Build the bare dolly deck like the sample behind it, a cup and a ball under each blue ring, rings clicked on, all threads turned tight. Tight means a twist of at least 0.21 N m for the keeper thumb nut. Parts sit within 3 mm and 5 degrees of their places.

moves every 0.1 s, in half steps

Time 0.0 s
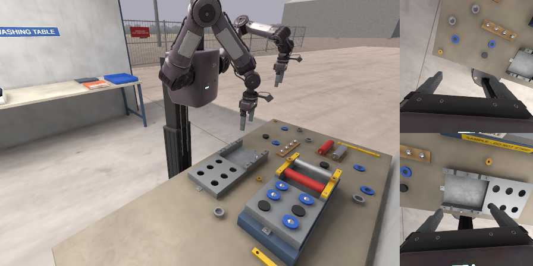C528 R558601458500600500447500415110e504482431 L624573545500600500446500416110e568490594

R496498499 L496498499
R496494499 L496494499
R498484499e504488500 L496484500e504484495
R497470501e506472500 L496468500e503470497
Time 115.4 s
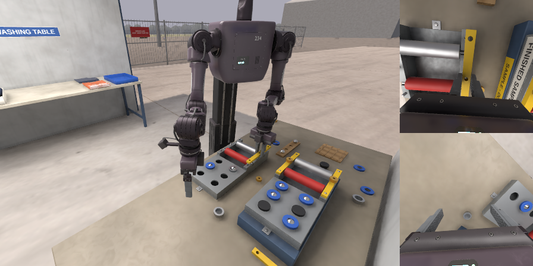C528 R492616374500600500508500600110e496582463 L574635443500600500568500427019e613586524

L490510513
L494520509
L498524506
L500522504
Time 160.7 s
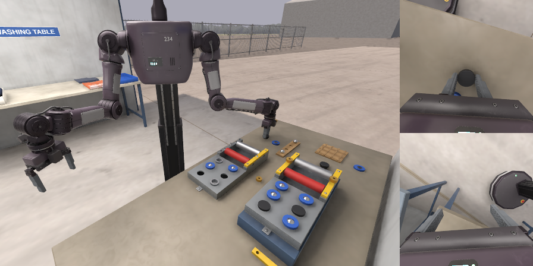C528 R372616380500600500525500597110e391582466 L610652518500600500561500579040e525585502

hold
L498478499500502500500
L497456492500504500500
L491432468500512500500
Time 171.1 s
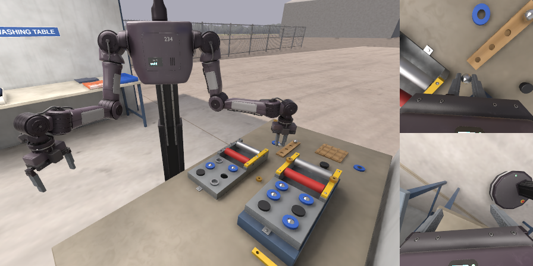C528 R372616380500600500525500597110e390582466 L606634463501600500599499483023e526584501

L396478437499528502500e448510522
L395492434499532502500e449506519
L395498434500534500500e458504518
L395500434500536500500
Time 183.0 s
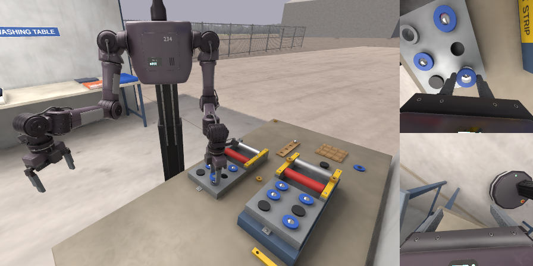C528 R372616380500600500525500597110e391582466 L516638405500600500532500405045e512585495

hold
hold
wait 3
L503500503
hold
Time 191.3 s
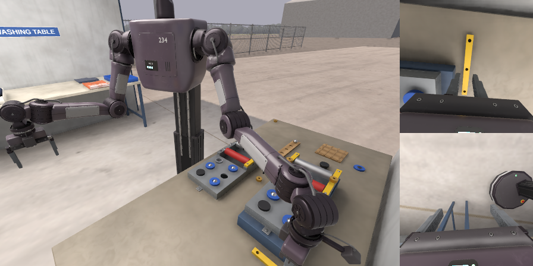C528 R334616408500600500571500570110e394582472 L561638319500600500428500431027e532574405

L499498502500500500500
hold
L499500504
L497510503
L497522503500502500500
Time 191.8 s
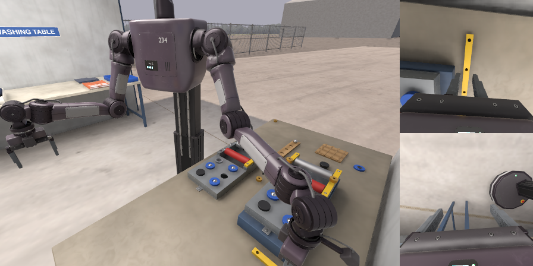C528 R333616408500600500571500570110e394582472 L560640319500600500427500431027e532573405

L497536503
L499546504
L499548502
L499544502
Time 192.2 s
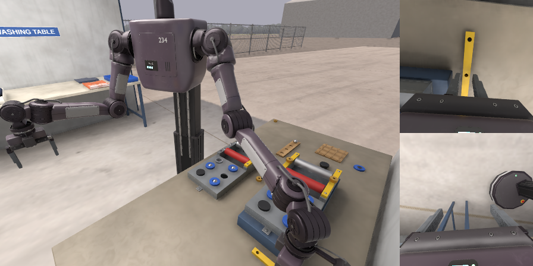C528 R333616408500600500571500570110e394582472 L560651319500600501427500432027e533572403

L499532504
L499518502
L499506502
hold
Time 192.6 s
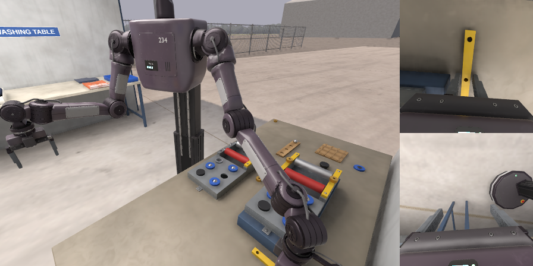C528 R333616408500600500571500570110e394582472 L560655319500600500427500432027e534570401

hold
L499498504500500500472
hold
hold
hold
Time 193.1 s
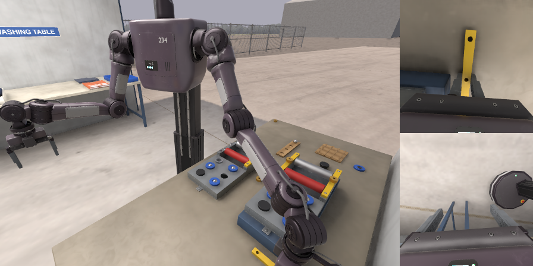C528 R334616408500600500571500570110e394582472 L560655319500600501427500432019e534570401

hold
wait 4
L499496504
L496494505
hold
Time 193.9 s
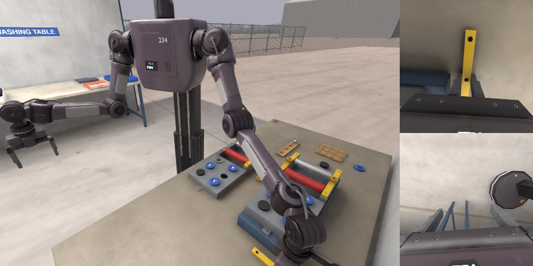C528 R334616408500600500571500570110e394582472 L560655320500600501427500432019e534571402

L496494505
hold
hold
L499492502498498499500
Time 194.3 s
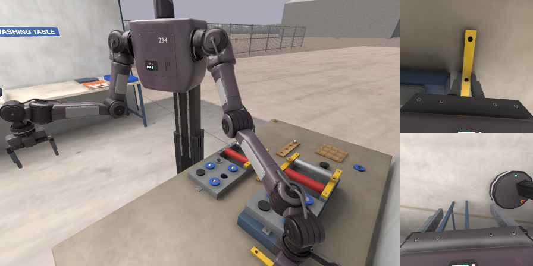C528 R334616408500600500571500570110e394582472 L559655320500600500427500432019e534571402

L499478502498492499500
L500460504500484500500
L500432504500470500500
L497412503500456500500
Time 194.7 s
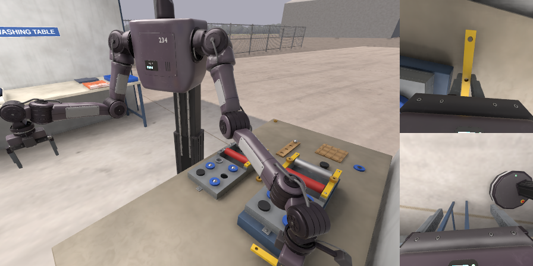C528 R334616408500600500571500570110e394582472 L560647320500600500437500423019e532574405

L497402501500442500500
L499404502500436500500
L499408502500438500500
L499416504500446500500
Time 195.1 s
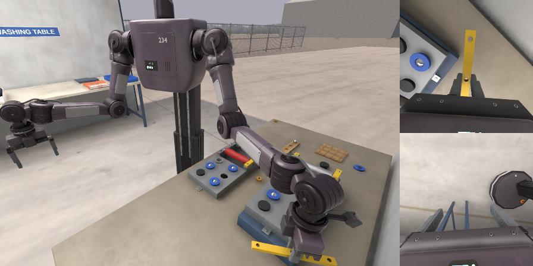C528 R333616408500600500571500570110e394582472 L559624320500600500482500402019e530575406

L499436502500456500500
L501458503500466500500
L501478503500476500500
L499492502500486500500
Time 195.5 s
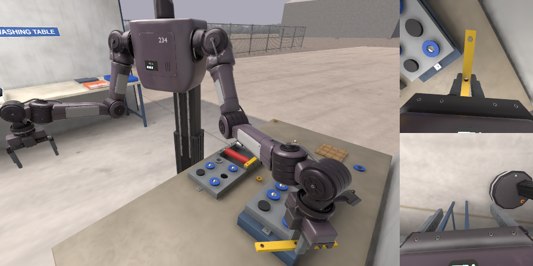C528 R334616408500600500571500570110e394582472 L560617320500600500506500400019e531574405

hold
L499496504
L499496504500500500500
L499496504
hold
B495500504
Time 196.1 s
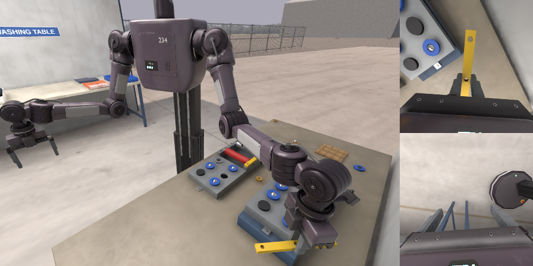C528 R334616408500600500571500570110e394582472 L560617320500600500507500400019e531574405

B486500512
B475500520
B465500528
B456501535
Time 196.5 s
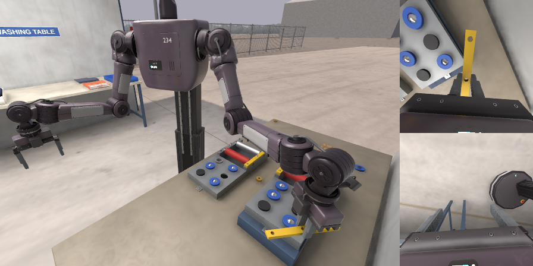C528 R341616409500600500567500574110e399582478 L572617333500600500513500401019e539574418

B449500541
B444500546
B439499550
B435499552
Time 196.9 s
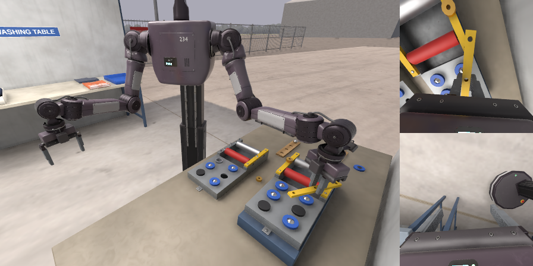C528 R362616415500600500556500583110e409582490 L601617371500600500526500403019e556574450

B433499554
B433499555
B434499555
B437499552
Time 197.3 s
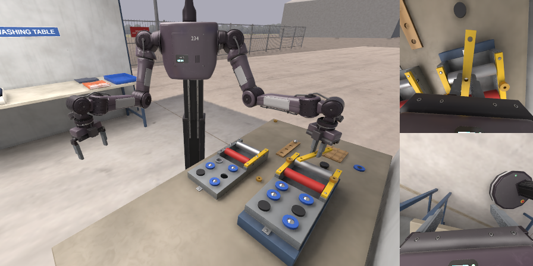C528 R385616425500600500542500591110e419582507 L628617423500600500542500409019e571574492

B441499548
B447499543
B454500538
B462500532
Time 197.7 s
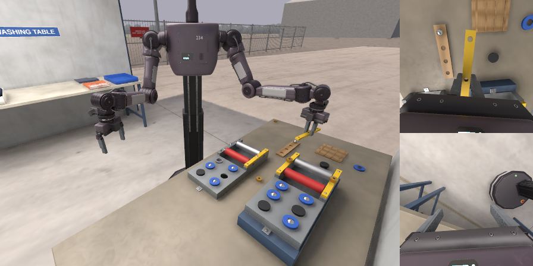C528 R400616435500600500530500595110e424582521 L641617462500600500553500415019e577574527

B470500525
B480500516
B490501508
hold
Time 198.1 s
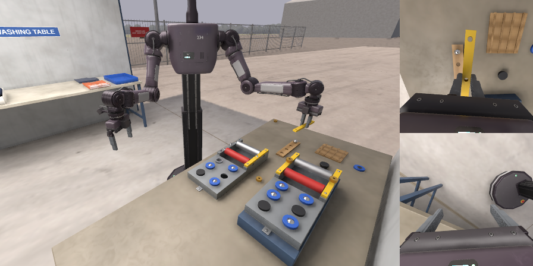C528 R408616441500600500524500597110e426582527 L647617484500600500558500419019e578573542

hold
hold
hold
hold
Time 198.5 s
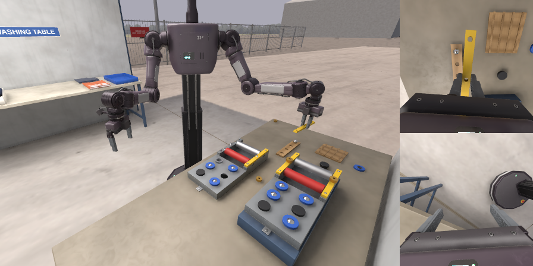C528 R408616440500600500524500597110e426582527 L647617483500600500558500419019e579574542

hold
hold
hold
hold
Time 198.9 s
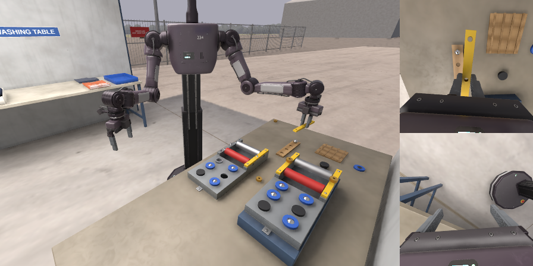C528 R408616441500600500524500597110e426582527 L647617484500600500558500419019e578574542

L495496502
L484496502500498500500
L468496500500496500500
L441496498500494500500
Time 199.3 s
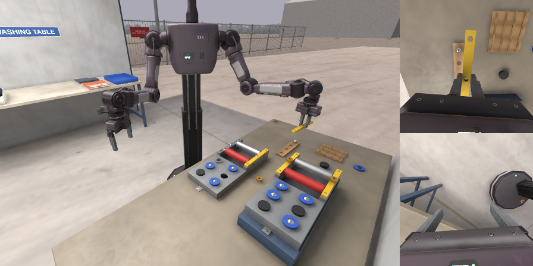C528 R409616441500600500524500597110e426582527 L644617484500600500560500420019e577575543

L416494494500492500500
L392496491500490500500
L379498490500488500500
L376506492500490500500
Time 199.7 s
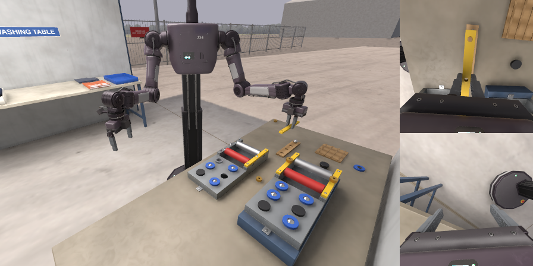C528 R408616441500600500524500597110e426582527 L622617482500600500565500424019e568581550

L377512490500492500500
L377520490499494502500
L377526490499496502500
L377532490
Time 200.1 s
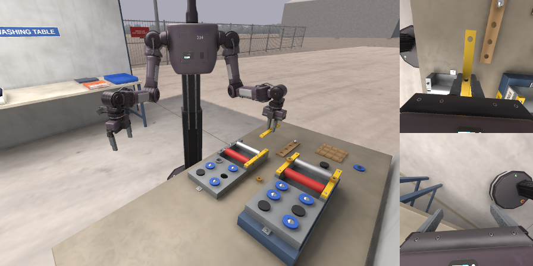C528 R408616441500600500524500597110e426582527 L595622479500600500569500428019e560584559

L377536490500498500500
L377534490500500500500
L379530490
L389524492499502502500
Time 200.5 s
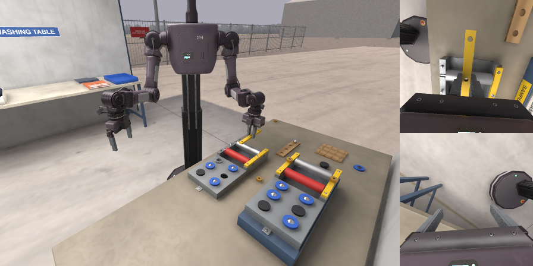C528 R408616441500600500524500597110e426582527 L568630476501600500569500428019e555585563

L402520493
L421516494500502500500
L438512494
L460506497499502502500
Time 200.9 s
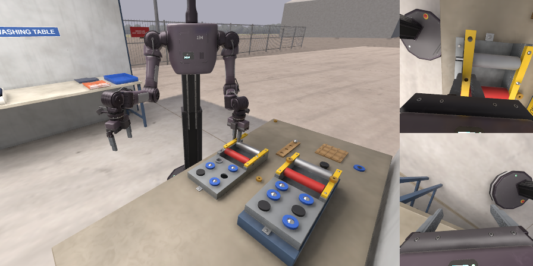C528 R408616441500600500524500597110e426582527 L551634474501600500568500427019e552586562

L477502499
L490500503
hold
hold
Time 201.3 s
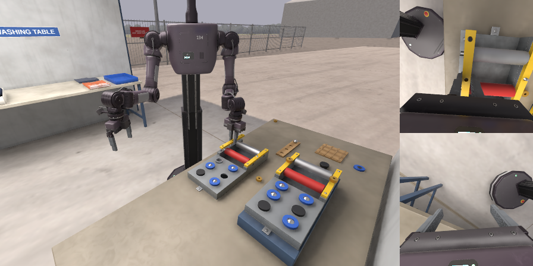C528 R408616441500600500524500597110e426582527 L547635474500600500568500427019e551586562

hold
hold
L502498501
L504498501
hold
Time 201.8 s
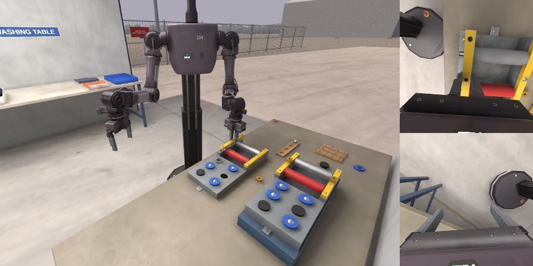C528 R408616441500600500524500597110e426582527 L547635474500600500568500427019e551586561

hold
hold
L494498509
L487500512
L487510512
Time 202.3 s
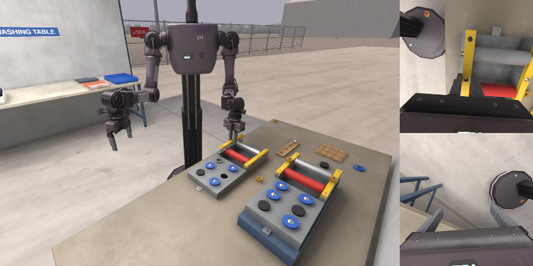C528 R408616441500600500524500597110e426582527 L546635475500600500568500427019e551586562

L494520509
L498524506
L499522502
L502516501
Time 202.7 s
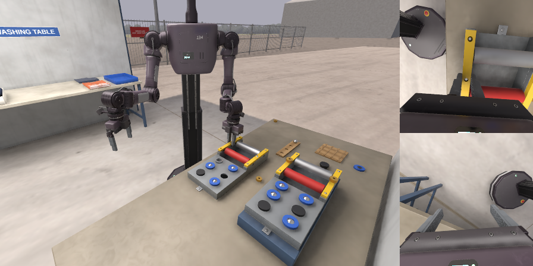C528 R408616441500600500524500597110e426582527 L545640476500600500568500427019e548586563

L502510501
hold
hold
hold
L502500501500500500511
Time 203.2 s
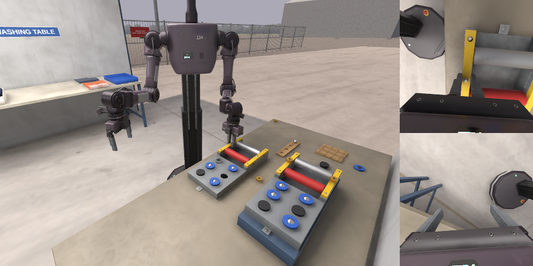C528 R408616441500600500524500597110e426582527 L545642476500600500568500427019e548586564

hold
hold
hold
L500496504
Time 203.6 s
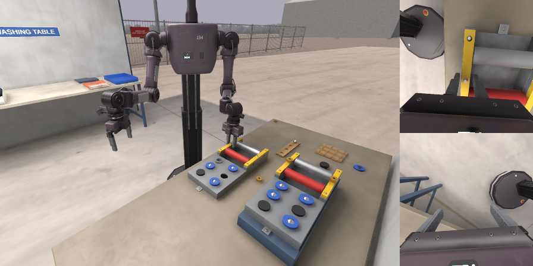C528 R408616441500600500524500597110e426582527 L545642475500600500568500427030e548586563

L502484505
L510472508500498500512
L528472516500492500500
L550480526500484500500
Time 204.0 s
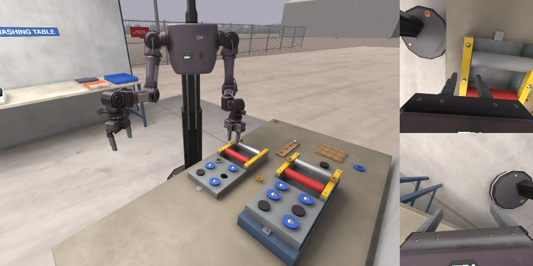C528 R408616441500600500524500597110e426582527 L549637478500600500571500430042e551586565

L575490543500474500500
L596496556500466500500
L603498565500462500500
L604500568500460500500
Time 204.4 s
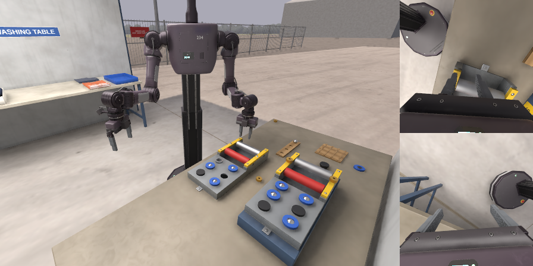C528 R408616441500600500524500597110e426582527 L569636490500600500587500450042e552586574

L603502571501456498500e484498535
L600504574501456498500e481498527
L598506578500454500500
L595508579500454500500
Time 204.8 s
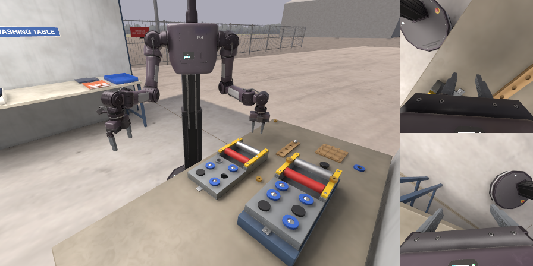C528 R408616441500600500524500597110e426582527 L591637506500600499598500483042e547585580

L594510583501454498500
L591514584501454498500
L588516587500454500500
L587518591500454500500
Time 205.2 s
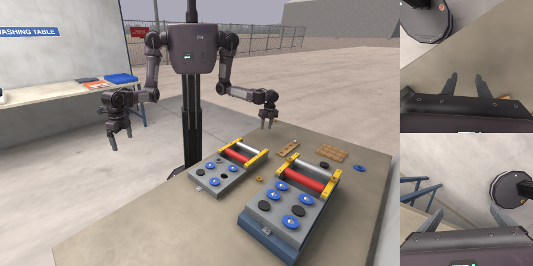C528 R408616441500600500524500597110e426582527 L611640525500600499598500518042e543585577

L583518594501456498500
L579518594501458498500
L577516598500460500500
L574514601500460500500
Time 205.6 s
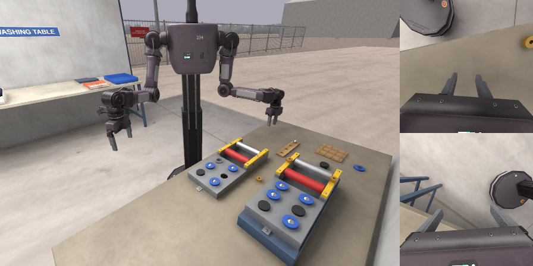C528 R408616441500600500524500597110e426582527 L628644546500600499588500548042e545586570

L571512602502462501500
L567510602503466499500
L560508597501470498500
L551508589500474500500
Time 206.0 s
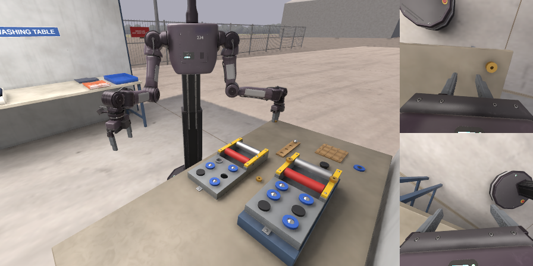C528 R408616441500600500524500597110e426582527 L642646568500600500573500568042e556585565

L539504574500478500500
L529502557501484498500
L519502538501490498500
L510500523501494498500
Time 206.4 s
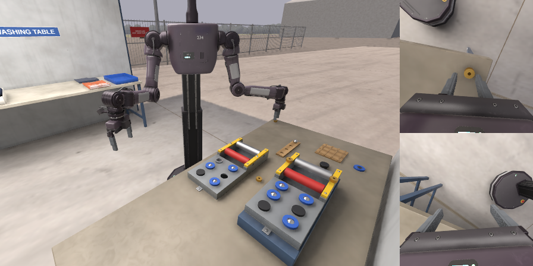C528 R408616441500600500524500597110e426582527 L648647578500600499566500576042e564584565

L502498512
L500498504
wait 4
L497498503
L495498502
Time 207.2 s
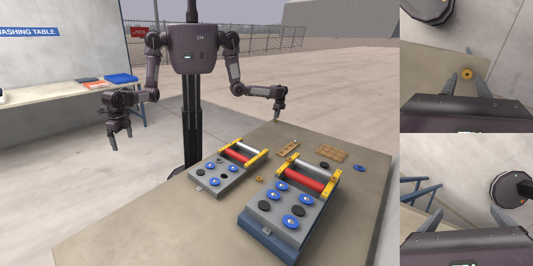C528 R408616441500600500524500597110e426582527 L648647580500600500565500576042e564584565

hold
hold
hold
L501506503
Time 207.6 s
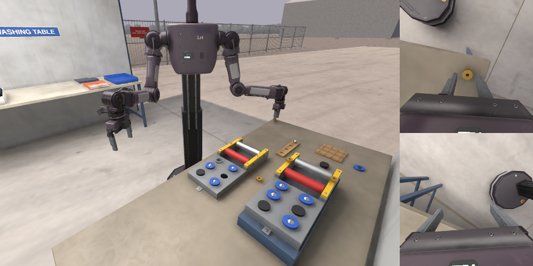C528 R408616441500600500524500597110e426582527 L648648580500600500565500576042e564584565

L502514505
L500522504
L499528502
L499522502500500500500
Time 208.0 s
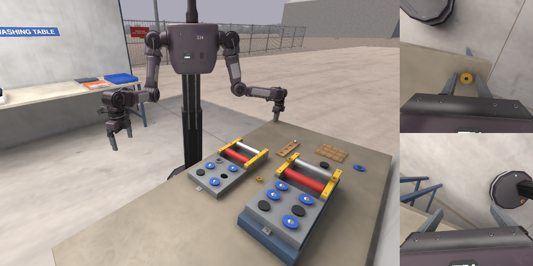C528 R408616441500600500524500597110e426582527 L649653580500600500565500576042e565583562

L497512501
L497504501
hold
hold
L499500502500500500474
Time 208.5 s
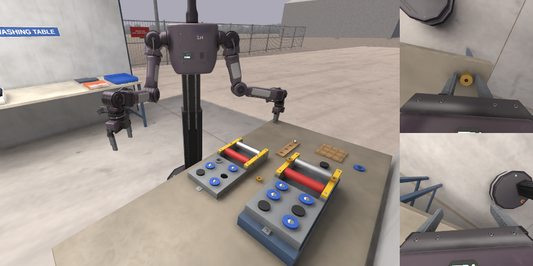C528 R408616441500600500524500597110e426582527 L648654580500600500565500576042e566583561

hold
L497498501
hold
hold
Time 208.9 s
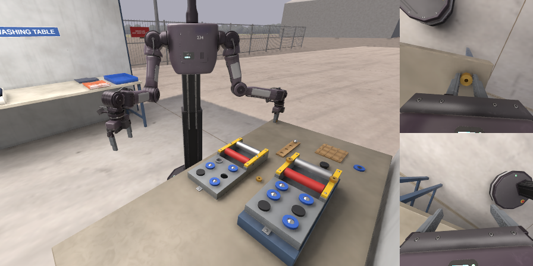C528 R408616441500600500524500597110e426582527 L648654580500600500565500576027e566583561

hold
hold
hold
L498480499
L494456493500502500500
